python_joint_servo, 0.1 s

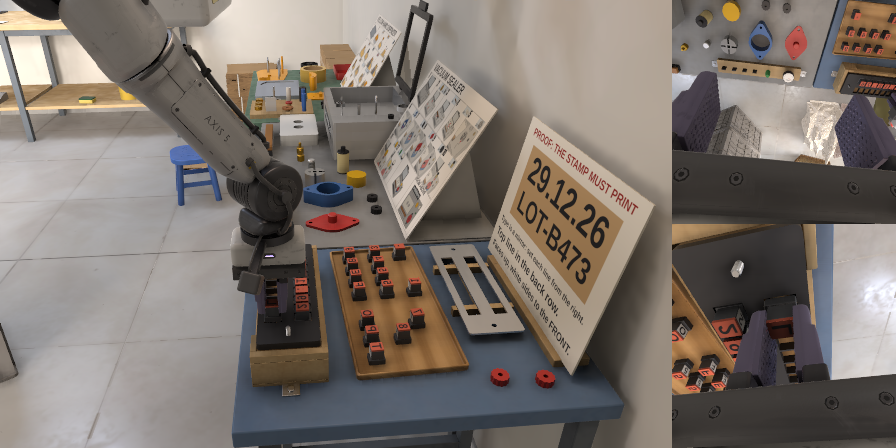R joints 27 92 -88 114 57 -37 126, 203 -518 92, -1 0 -100, -100 -6 1, 17. L joints 97 8 -82 97 98 -98 90, 444 -63 483, 0 0 -100, 0 -100 0, 94. Torso joints 417. Base. Camera 274 -1141 546, 3 88 -48, 100 -3 0
right.servo_j([0.479, 1.602, -1.535, 1.984, 0.988, -0.637, 2.198])
right.gripper.move(0.017)
left.servo_j([1.694, 0.148, -1.431, 1.695, 1.713, -1.711, 1.565])
left.gripper.move(0.094)
torso.move(0.417)
base.move(0.000, 0.000, 0.000)

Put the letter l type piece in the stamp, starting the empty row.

right.servo_j([0.470, 1.578, -1.540, 1.960, 0.975, -0.626, 2.207])
right.gripper.move(0.000)
